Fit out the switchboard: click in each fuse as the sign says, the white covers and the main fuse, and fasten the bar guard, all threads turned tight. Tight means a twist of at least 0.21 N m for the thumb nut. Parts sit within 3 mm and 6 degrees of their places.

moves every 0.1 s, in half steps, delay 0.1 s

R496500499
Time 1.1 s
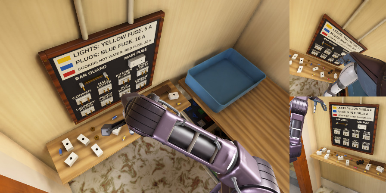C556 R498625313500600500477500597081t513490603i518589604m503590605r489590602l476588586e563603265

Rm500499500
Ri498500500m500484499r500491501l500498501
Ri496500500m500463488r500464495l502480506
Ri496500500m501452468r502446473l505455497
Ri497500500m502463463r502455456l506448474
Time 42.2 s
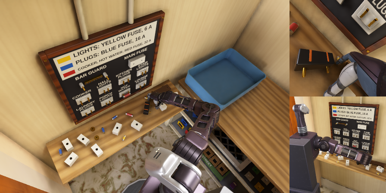C556 R536774418499600502438498578081t512489603i519575607m506592605r492534556l482533550e597701359

R503502493i499504499
R506502489i499504499m502495501
R509502487i499505499m502494501
R509502487i499506499m501493501
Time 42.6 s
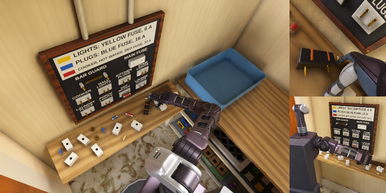C556 R537774417499600502438498578081t512489603i518576607m506593604r492534556l482533550e598700359

R509504487i499506499m501492502
R506504489i499506499m501491502
R505502493i499506498m501490502
Ri499506498m501489502
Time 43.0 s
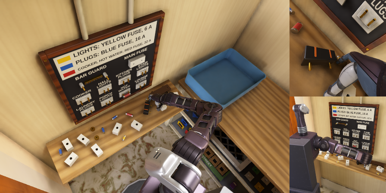C556 R539774415498600502438497578081t512489603i519578607m506594604r492534556l482533550e600698359

R501504496i499506498
Rm502490502
Ri498505499m502490502
Rm503489502
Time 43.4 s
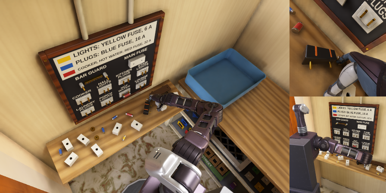C556 R539774414499600502438497578081t512489603i520580606m504592605r492534556l482533550e600698359

Ri497503500
hold
Rm503489501
hold
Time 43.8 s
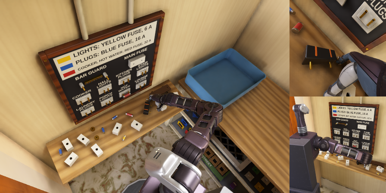C556 R539774414498600502438497578081t512489603i520580607m504591605r492534556l482533550e600698359

Rm504489501
Ri497505498
Ri497506498m504490502
R498498498500500500500i496506498
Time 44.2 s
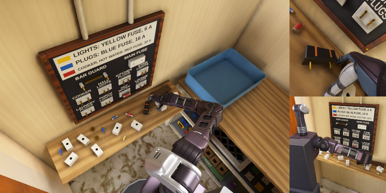C556 R539774414498600502438497578081t512489603i520579607m504590605r492534556l482533550e600698359

R498498498498500498500
R498494498
R498492498m505490501
R498488498i495506499m505491501
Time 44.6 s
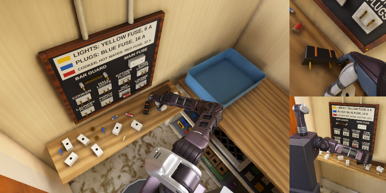C556 R539774414499600502438498578081t512489603i520579606m504589606r492534556l482533550e600697359

R498484498
R498484498m506492501
R500486498
R500490500
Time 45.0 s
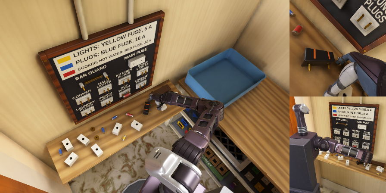C556 R539771414499600502438498578081t512489603i520578607m504588606r492534556l482533550e600695360

R498494500i494508497m506492500
hold
Ri494509497m506493500
Ri494509498
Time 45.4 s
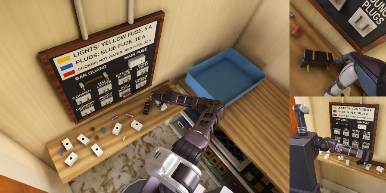C556 R539770414499600501438498578081t512489603i520578606m505589605r492534556l482533550e600693360

Ri494509498
hold
Rm506491501
Ri498506498m501498500
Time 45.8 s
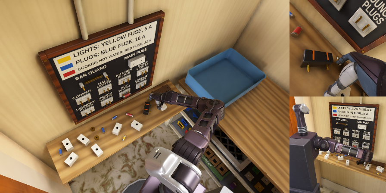C556 R539770414499600501438498578081t512489603i517582606m508587605r492534556l482533550e600693360

Ri501506499m498502500
Ri502506499m498503500
Ri502504499m498502500
Ri502501500
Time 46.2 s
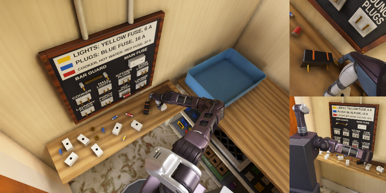C556 R539770414499600501438498578081t512489603i517588605m507588605r492534556l482533550e600693360

Ri500501500m499495500
Ri497502499m498478496
Ri495501499m499453477
Ri495501499m500454462
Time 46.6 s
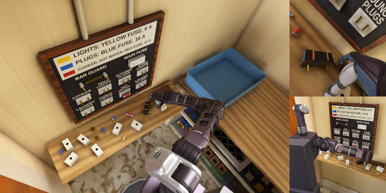C556 R539770414499600501438498578081t512489603i518588605m505582605r492534556l482533550e600693360

Rm503471465
hold
Rm500498494
Rm500500495
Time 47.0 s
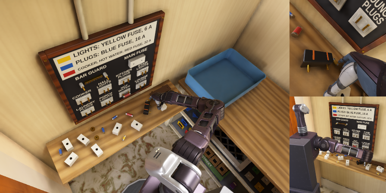C556 R539770414499600501438498578060t512489603i513586605m505537567r492534556l482533550e600693360

R500496498t500505501i499494500
R500488498t500512501i499487500m500500497
R498478498502498500500t500513501i500488500
R500472502509490506500t500513500i500489500
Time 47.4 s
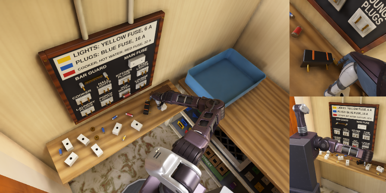C556 R539769414499600501438498578052t513494604i512580605m505537563r492534556l482533550e600692360

R499468504517480509500t500512500
R495474505522468512500t500506500i500494500
R491482504526456513500t500505500i500495500
R489488504528450512500t500503500
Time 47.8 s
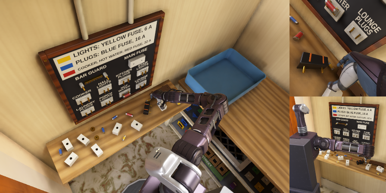C556 R538763416493599512428487568032t513509604i512569605m505537562r492534556l482533550e600683362

R489492506531450508500t500503500
R484494507532450502500t500504500i500495500
R480496506529448498500t501515498i502484497m500500498r500500498l501500499
R479500504523448488500t500501500i500501500m499500500r499500500l500500501
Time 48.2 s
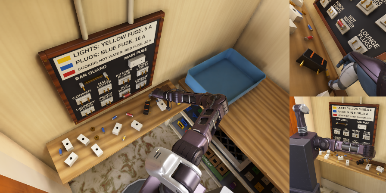C556 R536761418480594528411471534026t512512604i512565605m505537562r492534556l482533550e600685362

R481506504518448481500i500505500m500500501r500500501
R485512505514452472500m500500501r500500501l500500501
R489516504509456465500
R493518507505466466500
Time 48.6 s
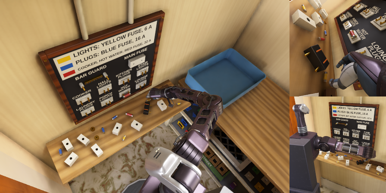C556 R532763420480592533402480496024t512514604i513565605m505536563r492534556l482533550e596690364

R494518511501476472500
R492514511501488484500
R492508511502496492500
hold
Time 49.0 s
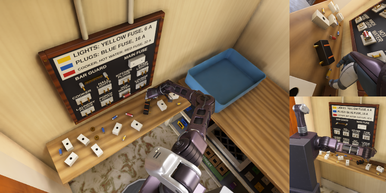C556 R531766422492595531403499478026t512513604i513566605m505537562r492534556l482533550e590694367

hold
hold
hold
hold
R498506500492494498500
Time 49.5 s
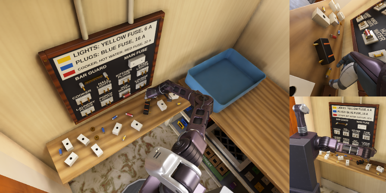C556 R530767422493595532403500477026t512513604i513566605m505537562r492534556l482533550e589695367

R498512502484488497500
R496518501481484494500
R496522501481482494500
R496522499487488495500
